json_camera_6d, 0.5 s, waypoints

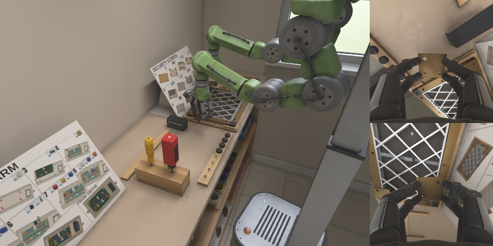R 153 -237 1312, 3 83 56, -97 -12 23, 42, tips 18 -29 146, 18 29 146, -18 29 146, -18 -31 147. L 76 -39 1082, 3 83 56, -48 -48 74, 41, tips 18 29 146, 18 -29 147, -18 -29 147, -18 32 146. Base. Camera 676, -3 -83 -56
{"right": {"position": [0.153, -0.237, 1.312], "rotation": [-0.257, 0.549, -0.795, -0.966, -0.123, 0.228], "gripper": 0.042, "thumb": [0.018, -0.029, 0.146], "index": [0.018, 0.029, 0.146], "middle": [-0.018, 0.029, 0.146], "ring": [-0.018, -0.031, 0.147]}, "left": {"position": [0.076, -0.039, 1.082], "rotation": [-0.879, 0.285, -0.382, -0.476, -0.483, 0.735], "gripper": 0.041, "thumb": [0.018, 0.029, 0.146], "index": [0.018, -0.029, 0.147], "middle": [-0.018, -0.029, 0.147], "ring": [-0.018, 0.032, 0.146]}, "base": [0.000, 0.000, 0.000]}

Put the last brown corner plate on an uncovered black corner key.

{"right": {"position": [0.153, -0.237, 1.312], "rotation": [-0.257, 0.550, -0.795, -0.966, -0.123, 0.227], "gripper": 0.027, "thumb": [0.018, -0.015, 0.142], "index": [0.018, 0.008, 0.140], "middle": [-0.018, 0.007, 0.139], "ring": [-0.018, -0.007, 0.139]}, "left": {"position": [0.178, -0.052, 1.099], "rotation": [-0.996, -0.025, 0.090, 0.089, -0.563, 0.822], "gripper": 0.027, "thumb": [0.018, 0.013, 0.142], "index": [0.018, -0.005, 0.139], "middle": [-0.018, -0.005, 0.140], "ring": [-0.018, 0.007, 0.139]}, "base": [0.000, 0.000, 0.000]}
